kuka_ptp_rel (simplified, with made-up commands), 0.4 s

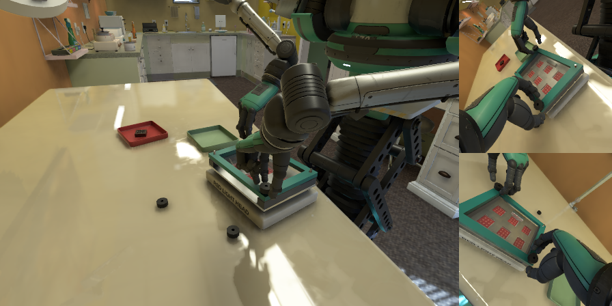R joints 115 39 -134 139 -142 69 -65, 358 -98 98, -1 0 -100, 100 0 -1, 37, tips 15 21 124, 24 72 125, 6 73 126, -10 40 66, -22 39 60. L joints 83 37 -92 77 -60 68 104, 494 90 99, 0 1 -100, 29 96 1, 36, tips 16 -21 124, 24 -72 125, 6 -73 125, -10 -40 66, -21 -39 60. Torso joints 304. Base. Camera 780 372 380, -51 -72 -47, -82 58 1

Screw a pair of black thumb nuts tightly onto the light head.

R: PTP_REL {A1 -5.98, A2 12.21, A3 3.87, A4 -0.75, A5 -3.41, A6 -13.22, A7 -27.60}
R: GRIP(36.5)
L: PTP_REL {A1 3.67, A2 9.79, A3 -7.36, A4 18.56, A5 -21.28, A6 -23.83, A7 48.87}
L: GRIP(36.3)
SET_torso({t1 2.2})
